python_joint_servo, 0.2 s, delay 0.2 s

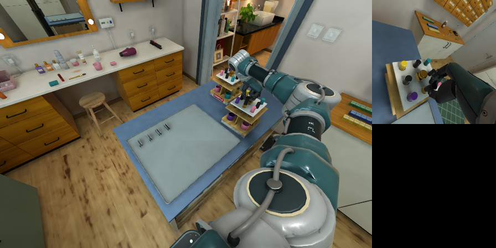R joints 60 80 -61 65 53 -104 117, 404 -694 241, 0 0 -100, -72 -69 0, 12, tips 14 33 124, 23 58 125, 7 60 125, -11 43 56, -22 42 51. Torso joints 854. Base. Head -39 48. Camera 157 -57 713, 50 -42 -76, -63 -78 1
arm.servo_j([1.047, 1.398, -1.064, 1.140, 0.931, -1.818, 2.050])
arm.gripper.move(0.012)
arm.move_thumb(0.014, 0.033, 0.124)
arm.move_index(0.023, 0.058, 0.125)
arm.move_middle(0.007, 0.060, 0.125)
arm.move_ring(-0.011, 0.043, 0.056)
arm.move_little(-0.022, 0.042, 0.051)
torso.move(0.854)
base.move(0.000, 0.000, 0.000)
head.move(-0.683, 0.837)

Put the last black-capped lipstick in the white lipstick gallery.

arm.servo_j([1.016, 1.397, -1.064, 1.140, 0.947, -1.790, 2.067])
arm.gripper.move(0.000)
arm.move_thumb(0.015, 0.050, 0.118)
arm.move_index(0.022, 0.052, 0.123)
arm.move_middle(0.006, 0.050, 0.121)
arm.move_little(-0.021, 0.041, 0.052)
